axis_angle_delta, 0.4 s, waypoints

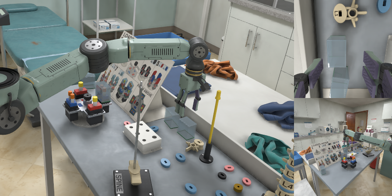R 895 -10 131, 0 0 -100, -100 -8 0, 64. Base. Camera 165 -917 788, 45 75 -48, 88 -47 8

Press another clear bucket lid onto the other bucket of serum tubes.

position: 1.4 -0.7 -1.4; rotation: 0.17 -0.98 -0.05 0.7
base: 0.0 0.0 0.0
